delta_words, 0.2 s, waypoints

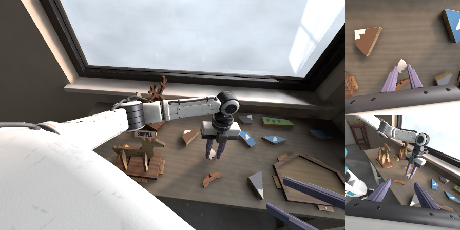R 267 390 104, -55 53 65, 76 0 64, 83. L 170 557 303, 0 99 -16, 100 0 -4, 33. Base. Head 35 46. Camera 589, 0 72 69, 100 0 0

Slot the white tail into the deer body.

R right 0 L left 12 up 28 near 13 tipnear 4 ccw 9 close 12 B500500500
